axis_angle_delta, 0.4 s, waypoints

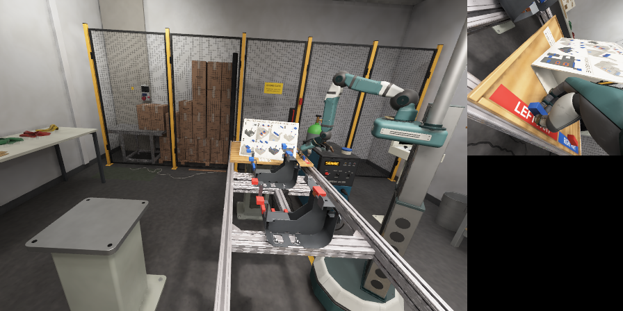R 530 -61 34, 12 -38 -92, 92 39 -4, 13, tips 16 33 124, 21 60 125, 4 62 125. Base. Camera 101 1387 517, 57 -75 -34, -78 -62 5

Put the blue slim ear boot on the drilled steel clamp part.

position: 0.1 -0.1 -0.1; rotation: 0.60 0.03 -0.80 15.2; gripper: 1.3; thumb: 0.0 0.0 0.0; index: 0.0 -0.2 -0.1; middle: 0.0 -0.1 0.0
base: 0.0 0.0 0.0
